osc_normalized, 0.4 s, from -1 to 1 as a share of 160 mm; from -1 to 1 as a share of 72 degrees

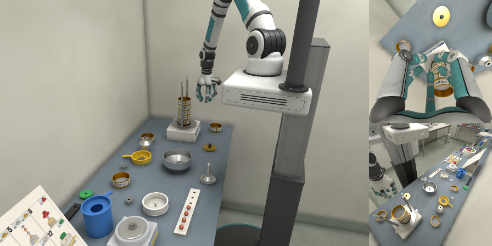R 386 -320 267, 0 0 -100, 99 17 0, 35, tips 0 -25 146, 24 -8 145, 15 20 145, -15 21 145, -25 -8 145. Base. Camera -40 1046 749, 34 -85 -41, -92 -38 1

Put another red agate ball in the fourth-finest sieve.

[-0.128, 0.516, -0.109, -0.002, -0.003, 0.032, 0.51, 0.000, 0.000, 0.000, 0.000, 0.000, 0.000, 0.000, 0.000, 0.000, 0.000, 0.000, 0.000, 0.000, 0.000, 0.000, 0.000, 0.000, 0.000]
